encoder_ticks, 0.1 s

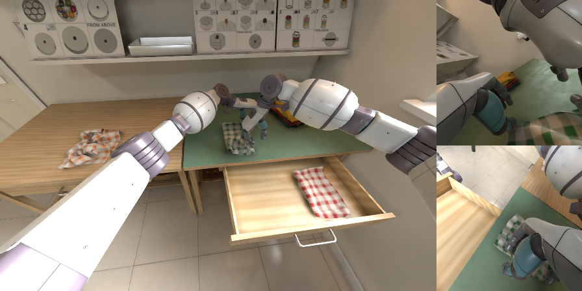R joints 97 51 -66 97 86 -86 -46, 718 -275 840, -2 -38 -93, 4 92 -38, 30, tips 21 33 154, 30 83 155, 6 83 155. L joints 99 -2 -64 45 105 -53 -61, 872 -303 835, 2 -38 -92, -6 92 -38, 30, tips 21 -33 153, 30 -83 154, 6 -83 154. Torso joints 372. Base. Head -9 46. Camera 235 -12 1323, 69 -10 -72, -15 -99 0
3151,2630,1301,3146,3027,1069,1524,30,21,33,154,30,83,155,6,83,155,3175,2024,1318,2561,3241,1446,1350,30,21,-33,153,30,-83,154,6,-83,154,372,0,0,2048,1950,2569

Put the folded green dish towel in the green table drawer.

3156,2628,1303,3148,3030,1063,1528,30,21,33,154,30,83,155,6,82,155,3197,2009,1276,2540,3279,1466,1342,30,21,-33,153,30,-82,154,6,-83,154,372,0,0,2048,1949,2569
